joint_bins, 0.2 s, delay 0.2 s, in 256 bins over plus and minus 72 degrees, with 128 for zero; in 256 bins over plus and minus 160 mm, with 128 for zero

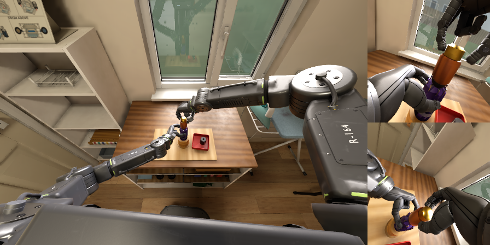R joints 97 16 -121 90 78 -27 30, 536 40 265, 0 -2 -100, 58 81 -2, 36, tips 12 14 104, 20 62 105, 5 63 106, -8 34 50, -18 34 45. L joints 24 33 -63 95 -27 -33 144, 537 47 162, 41 -77 -50, -88 -47 0, 40, tips 13 -11 104, 20 -64 106, 5 -63 105, -9 -36 47, -18 -35 42. Torso joints 879. Base. Head 5 52. Camera 129 6 762, 61 5 -79, 8 -100 0

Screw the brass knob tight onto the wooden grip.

116 121 147 105 147 95 68 110 128 128 128 128 128 128 128 128 128 128 128 130 128 128 129 128 128 128 128 128 128 128 81 128 128 128 128 128 128 128 128 128 128 128 128 128 128 128 128 128 128 128 128 128
